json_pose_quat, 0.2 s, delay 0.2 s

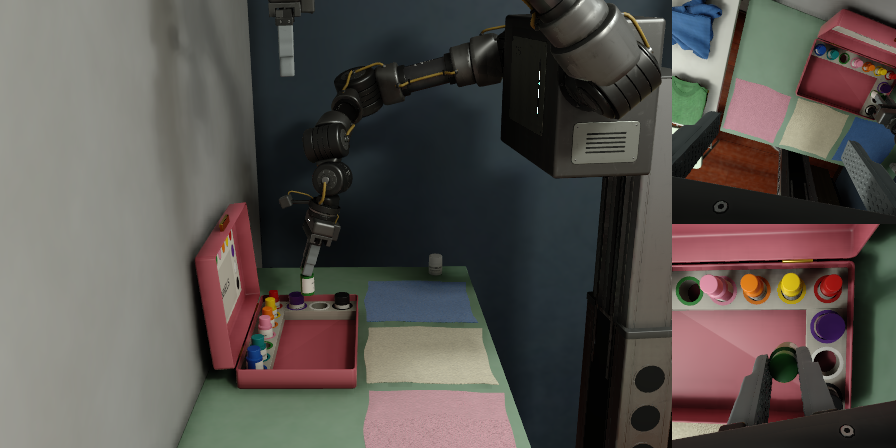R 567 -129 142, 30 4 -95, 12 -99 0, 23. L 587 237 617, 0 0 -100, 0 -100 0, 110. Camera 575 1427 723, -5 -95 -30, -100 6 -2
{"right": {"position": [0.567, -0.129, 0.142], "rotation": [0.010, -0.986, -0.061, -0.153], "gripper": 0.023}, "left": {"position": [0.587, 0.237, 0.617], "rotation": [0.000, -1.000, 0.000, 0.000], "gripper": 0.110}}

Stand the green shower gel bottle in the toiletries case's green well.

{"right": {"position": [0.607, -0.055, 0.146], "rotation": [0.015, -0.985, -0.076, -0.156], "gripper": 0.020}, "left": {"position": [0.587, 0.236, 0.617]}}
